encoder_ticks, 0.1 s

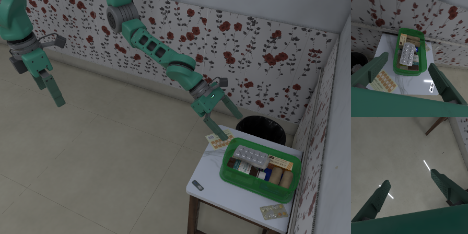R joints -16 -56 72 103 124 148 -140, 299 -130 789, 7 9 -99, 99 14 8, 104. L joints 1 -8 9 91 141 53 19, 571 316 630, 73 31 -61, 40 -92 0, 104. Torso joints 137. Base. Camera 991 -192 1289, -59 41 -70, 57 82 0
1861,1407,2867,3215,3460,3734,450,104,2057,1956,2154,3089,3653,2651,2259,104,137,0,0,2048

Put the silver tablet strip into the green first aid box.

done
